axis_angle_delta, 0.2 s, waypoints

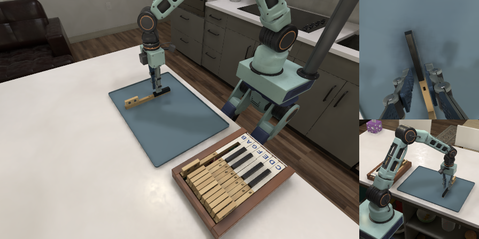R 506 -190 62, -1 0 -100, -5 100 0, 22. Base. Camera 770 459 562, -35 -60 -72, -86 51 -1

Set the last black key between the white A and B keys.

position: 0.0 0.0 -1.1; rotation: -0.33 -0.56 -0.76 0.5; gripper: 2.1
base: 0.0 0.0 0.0
